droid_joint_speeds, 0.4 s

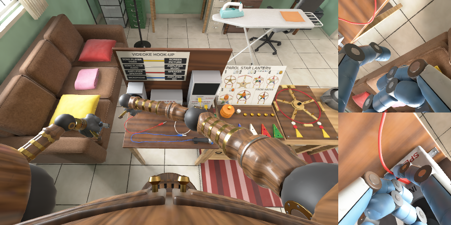R joints -15 45 -72 55 22 -70 75, 670 241 68, 38 0 -92, 92 0 38, 0, tips 0 22 146, 10 0 180, 0 -24 103, -10 0 179. L joints 105 61 -124 117 49 -55 27, 488 428 143, 34 -18 -92, -94 -6 -33, 0, tips 0 -22 146, 22 0 179, 0 24 103, -23 0 179. Torso joints 581. Base. Head 0 60. Camera 102 5 1009, 49 0 -87, 0 -100 0

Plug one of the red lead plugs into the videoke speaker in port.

[0.00, 0.00, 0.00, 0.00, 0.00, 0.00, 0.00, 1.00, 0.000, -0.001, -0.004, 0.054, -0.001, 0.022, 0.000, 0.000, 0.000, -0.050, 0.001, 0.020, 0.00, 0.00, 0.00, 0.00, 0.00, 0.00, 0.00, 1.00, 0.000, 0.001, -0.003, 0.000, 0.000, 0.000, 0.000, 0.000, 0.000, 0.000, 0.000, 0.000, 0.000, 0.000, 0.000, 0.000, 0.00, 0.00]
